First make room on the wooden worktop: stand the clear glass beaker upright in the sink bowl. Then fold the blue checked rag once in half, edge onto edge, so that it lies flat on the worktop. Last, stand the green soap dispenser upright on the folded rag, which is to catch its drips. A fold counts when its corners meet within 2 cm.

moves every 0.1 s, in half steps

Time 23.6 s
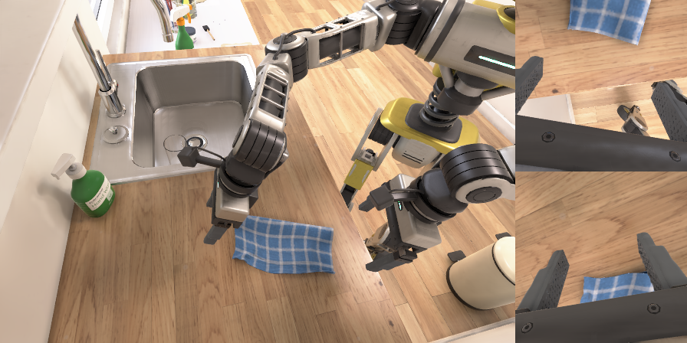C553 R481622309462592490494509599070e517580385 L555619303474597503512501599110e640550298

R411476548483468540500 L557474527
R411476548483468540500 L534484515
R411476546485470540500 L516494508
R413476546485470540500
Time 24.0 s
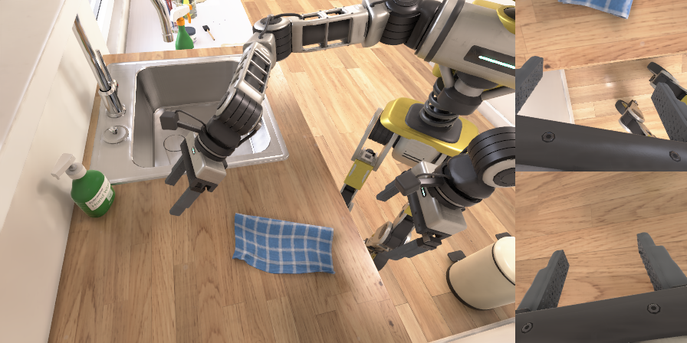C553 R461617319441574468467514593070e510581407 L564616307474597503512500599110e647544296

R413474546485468540500 L500500500
R413472546485468540500
R415472546483468540500
R419472546483470540500
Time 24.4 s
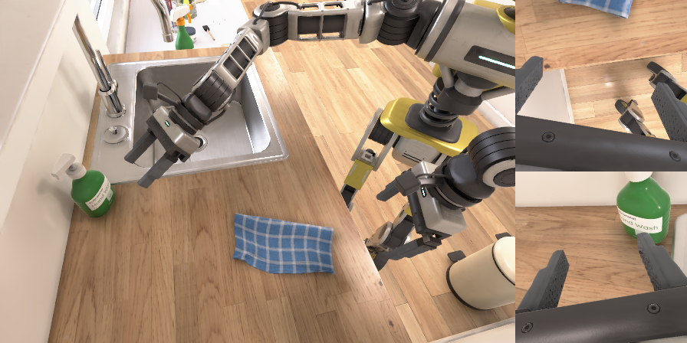C553 R443611330433550446442510581070e509581425 L564615307474597503512500599110e647544296

R425474542485472538500
R435476535487474534500
R455484527488480524500 L500500500
R472486517492488516500
